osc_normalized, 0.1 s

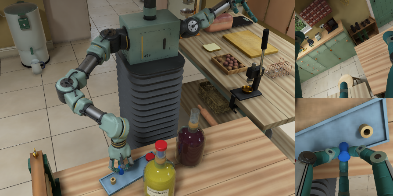R 544 -328 50, 0 0 -100, -60 -80 0, 18, tips 0 -17 146, 15 8 146, -15 9 146. L 346 345 588, 97 0 -23, -1 -100 -4, 142, tips 0 82 147, 71 -41 147, -71 -41 147. Base. Camera 1276 -485 1027, -73 28 -63, 35 94 0

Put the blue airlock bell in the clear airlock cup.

[0.000, 0.000, 0.000, 0.000, 0.000, 0.000, 0.95, 0.000, 0.000, 0.000, 0.000, 0.000, 0.000, 0.000, 0.000, 0.000, 0.000, 0.000, 0.000, 0.000, 0.000, 0.000, -1.00, 0.000, 0.000, 0.000, 0.000, 0.000, 0.000, 0.000, 0.000, 0.000, 0.000, 0.000, 0.000]
